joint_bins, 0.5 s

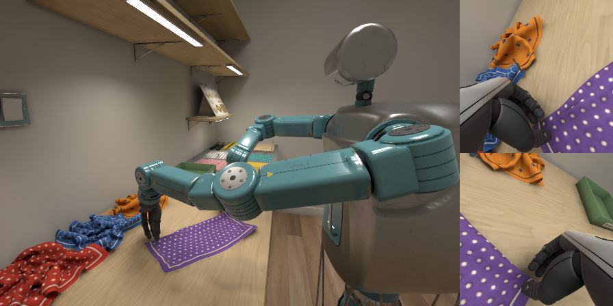R joints 99 32 -108 108 62 -83 121, 495 -146 811, -19 16 -97, 76 -60 -24, 19, tips 15 30 124, 21 64 125, 4 64 125. L joints 81 2 -58 35 58 -67 -12, 669 76 810, -19 15 -97, -76 60 24, 20, tips 15 -29 124, 21 -65 125, 4 -64 125. Torso joints 235. Base. Camera 313 657 1220, 19 -96 -22, -98 -20 1

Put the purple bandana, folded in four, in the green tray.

129 129 128 128 129 128 127 70 128 128 128 128 128 128 128 128 128 129 127 128 126 128 128 128 72 128 128 128 128 128 128 128 128 128 128 128 128 128
